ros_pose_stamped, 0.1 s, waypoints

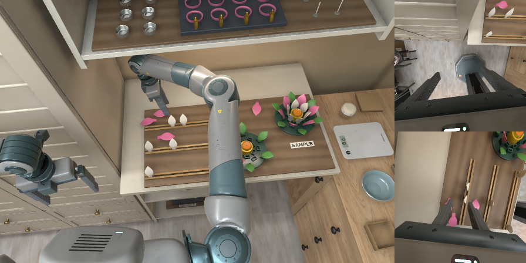R 711 -190 117, -13 -19 -97, -99 14 10, 49. L 344 140 322, 0 0 -100, 0 -100 0, 128. Base. Camera -17 -174 1120, 50 -10 -86, -26 -97 -4
right_pose: {position: {x: 0.7107, y: -0.1899, z: 0.1171}, orientation: {x: 0.656, y: -0.746, z: 0.030, w: 0.112}}
right_gripper: {position: 0.0488}
left_pose: {position: {x: 0.3437, y: 0.1404, z: 0.3220}, orientation: {x: -1.000, y: 0.000, z: 0.000, w: 0.001}}
left_gripper: {position: 0.1280}
base: {forward: 0.0000, left: 0.0000, turn_left: 0.000}

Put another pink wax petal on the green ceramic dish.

right_pose: {position: {x: 0.7593, y: -0.1477, z: 0.0737}, orientation: {x: 0.593, y: -0.793, z: 0.079, w: 0.112}}
left_pose: {position: {x: 0.3437, y: 0.1411, z: 0.3219}, orientation: {x: -1.000, y: 0.000, z: 0.000, w: 0.000}}
base: {forward: -0.0008, left: -0.0004, turn_left: 0.000}
